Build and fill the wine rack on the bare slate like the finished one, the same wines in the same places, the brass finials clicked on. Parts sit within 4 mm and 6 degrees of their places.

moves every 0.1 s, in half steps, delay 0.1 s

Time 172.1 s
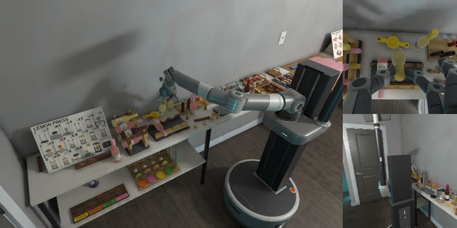C538 R489714563483592536587497549016t500478674i530594677m500518676r470594676e584664487

hold
R502496501501500503500
R502508501
R503526499
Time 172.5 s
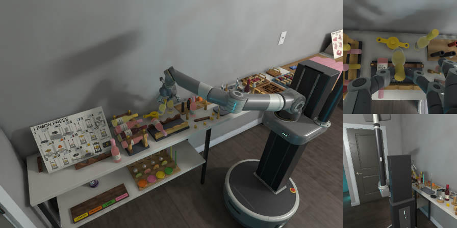C538 R489714563482591536587497549016t500478674i530594677m500518676r470594676e584664486

R504540495502498501500
R508544490504498501500e503530472
R516538476e509526459
R526526460e518516445
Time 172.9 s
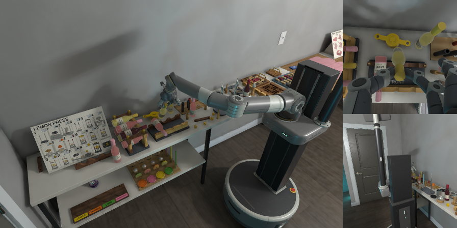C538 R490723562482591537587497550016t500478674i530594677m500518676r470594676e585668483

R529522449e524510438
R533526445e524514440
R530538447e527520442
R527548448e522528451
